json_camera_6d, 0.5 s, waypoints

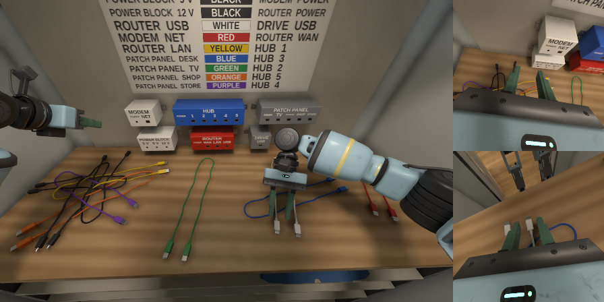R 149 176 458, -15 99 -7, -98 -14 16, 34. L -394 -79 466, 5 -1 100, 100 7 -5, 34. Base. Head 0 40. Camera 481, 0 -76 -64
{"right": {"position": [0.149, 0.176, 0.458], "rotation": [-0.143, -0.097, -0.985, -0.978, -0.142, 0.156], "gripper": 0.034}, "left": {"position": [-0.394, -0.079, 0.466], "rotation": [0.064, -0.998, -0.014, 0.997, 0.065, -0.048], "gripper": 0.034}, "base": [0.000, 0.000, 0.000], "head": [0.000, 0.701]}

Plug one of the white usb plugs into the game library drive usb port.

{"right": {"position": [0.151, 0.206, 0.479], "rotation": [-0.142, -0.097, -0.985, -0.978, -0.143, 0.155], "gripper": 0.034}, "left": {"position": [-0.394, -0.079, 0.466], "rotation": [0.064, -0.998, -0.014, 0.997, 0.065, -0.048], "gripper": 0.034}, "base": [0.000, 0.000, 0.000], "head": [0.000, 0.700]}
